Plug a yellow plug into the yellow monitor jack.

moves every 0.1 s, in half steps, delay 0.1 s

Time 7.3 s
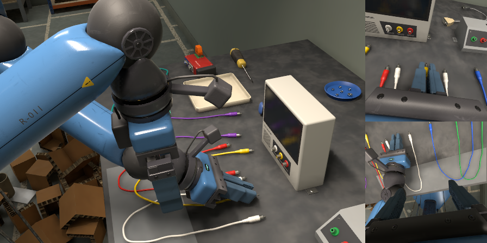C535 R486595345507599511518509402094e412561307 L522640380582556512514500401010e413560397

L522472564500490500500
L529484573500490500500
L534492562502492499500
L533498548502492499500
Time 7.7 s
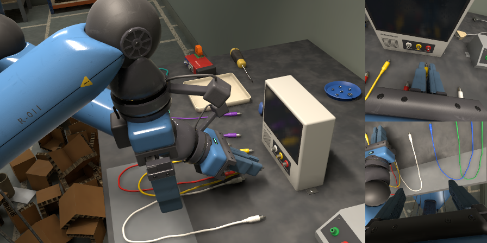C535 R485595345507599511518509402094e412561307 L527635394581556517521500402010e412561400

L527500529500494500500
L518500515
L510498505
hold
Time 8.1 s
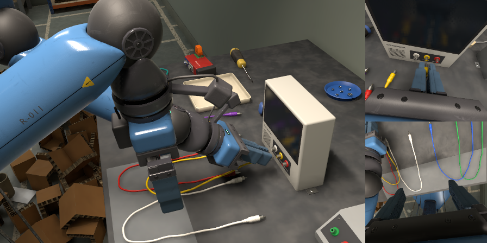C535 R486595345507599511518509402094e412561307 L532635400581556520524500403010e418559400

hold
hold
L503500501
L507500502
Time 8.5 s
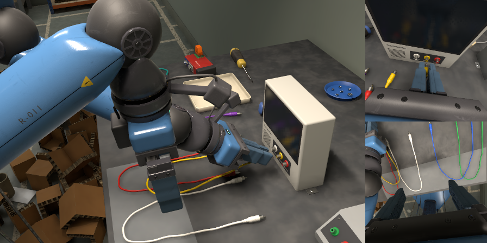C535 R486595345507599511518509402094e412561307 L532635400581555520524500403010e419559400

L511500501
L511500502
L511500502
L514498504
